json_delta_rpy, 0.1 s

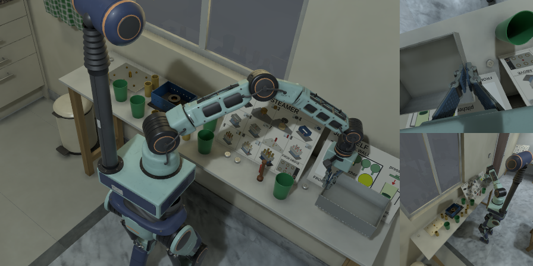R 404 -515 142, 0 2 -100, 6 100 2, 2. Base. Camera -726 -583 1308, 63 36 -69, 55 -83 6

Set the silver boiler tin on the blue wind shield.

{"arm": {"position": {"x": 4.3, "y": 17.2, "z": 15.6}, "grip": 0.00}}
